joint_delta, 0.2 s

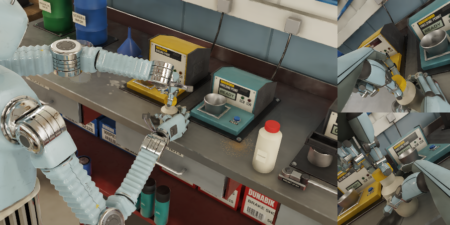R joints 9 28 0 108 44 -30 63, 597 -190 52, 36 88 -29, 93 -38 1, 55, tips 16 56 129, 25 127 127, 7 129 128, -11 131 122, -28 126 106. L joints 105 -10 -74 39 45 -93 95, 603 -203 119, -1 0 -100, -90 -44 1, 36, tips 16 -63 127, 26 -116 127, 7 -116 127, -10 -65 58, -22 -63 51. Torso joints 373. Camera -483 -907 950, 69 45 -57, 58 -81 6

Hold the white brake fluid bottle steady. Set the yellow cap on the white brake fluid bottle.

R501500500500501498501485t500513499i499486499m500491499r500496500l500499500 L499500499501499500501485t502484498i498512498m500513498r500500500l501500499
